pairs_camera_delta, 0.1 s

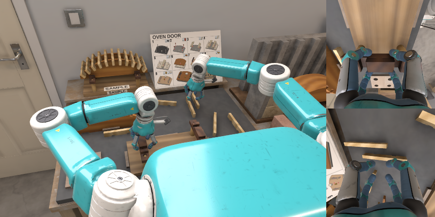R 151 -66 1094, -7 58 81, -58 64 -51, 37, tips 0 -25 123, 25 0 123, 0 25 123, -25 0 123. L -82 134 844, -12 77 63, 84 42 -35, 54, tips 0 34 123, 34 0 123, 0 -34 122, -33 0 123. Base. Camera 1551, 3 -77 -64

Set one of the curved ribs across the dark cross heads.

R: position x=+0 y=+0 z=+0 grip=+1 thumb thumb_x=+0 thumb_y=+0 thumb_z=+0 index index_x=+0 index_y=+0 index_z=+0 middle middle_x=+0 middle_y=+0 middle_z=+0 ring ring_x=+0 ring_y=+0 ring_z=+0 | L: position x=+0 y=-1 z=-1 grip=+3 thumb thumb_x=+0 thumb_y=+1 thumb_z=+1 index index_x=+1 index_y=+0 index_z=+0 middle middle_x=+0 middle_y=-2 middle_z=+1 ring ring_x=-3 ring_y=+0 ring_z=+1 | base forward=+0 left=+0 turn_left=+0.0
